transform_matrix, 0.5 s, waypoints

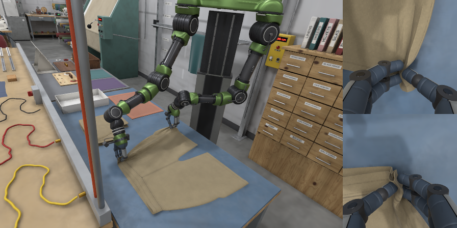R 632 -387 27, 1 0 -100, -61 -80 -1, 0, tips 0 -11 144, 12 5 147, -12 5 146. L 241 -213 34, 6 0 -100, -50 -87 -3, 0, tips 0 11 143, 12 -3 145, -12 -3 145. Base. Camera 1359 -1 737, -86 -17 -47, -24 97 8
right matrix: 0.796 -0.605 0.006 0.632 -0.605 -0.796 0.002 -0.387 0.003 -0.006 -1.000 0.027; gripper: 0.000; thumb: 0.000 -0.011 0.144; index: 0.012 0.005 0.147; middle: -0.012 0.005 0.146
left matrix: 0.866 -0.497 0.058 0.241 -0.498 -0.867 0.001 -0.213 0.050 -0.030 -0.998 0.034; gripper: 0.000; thumb: 0.000 0.011 0.143; index: 0.012 -0.003 0.145; middle: -0.012 -0.003 0.145
base: 0.000 0.000 0.000

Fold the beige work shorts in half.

right matrix: 0.796 -0.605 -0.029 0.640 -0.605 -0.795 -0.042 -0.375 0.002 0.051 -0.999 0.057; thumb: 0.000 0.011 0.133; index: 0.012 -0.015 0.137; middle: -0.012 -0.012 0.137
left matrix: 0.857 -0.505 0.104 0.256 -0.496 -0.862 -0.107 -0.189 0.144 0.039 -0.989 0.084; thumb: 0.000 -0.009 0.133; index: 0.012 0.012 0.137; middle: -0.012 0.011 0.137
base: 0.001 0.000 0.000
